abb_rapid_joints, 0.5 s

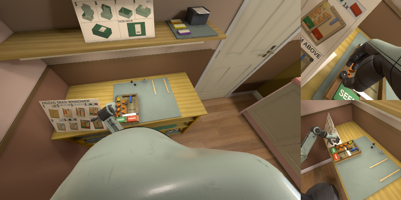R joints -22 2 115 -16 -83 24, 550 146 107, 0 0 -100, 100 -9 0, 33, tips 19 30 149, 30 82 150, 8 82 150, -13 49 80. Torso joints 749. Base. Head -20 57. Camera 96 -24 876, 52 -19 -84, -34 -94 0
MoveAbsJ [-21.6,1.8,114.7,-15.8,-83.0,23.8], vmax, fine, tool0;
g_MoveTo 32.6;
Set_thumb [19.0,30.3,149.0];
Set_index [30.4,81.9,150.0];
Set_middle [7.8,82.0,149.6];
Set_ring [-13.4,48.5,79.9];
Set_torso [748.8];
Set_base [0.0,0.0,0.0];
Set_head [-20.1,56.7];

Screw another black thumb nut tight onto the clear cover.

MoveAbsJ [-9.8,2.9,113.3,13.0,-80.9,-19.4], vmax, fine, tool0;
g_MoveTo 32.4;
Set_thumb [19.0,30.4,148.5];
Set_index [31.1,81.7,149.6];
Set_middle [7.8,82.2,149.6];
Set_ring [-13.4,48.7,79.7];
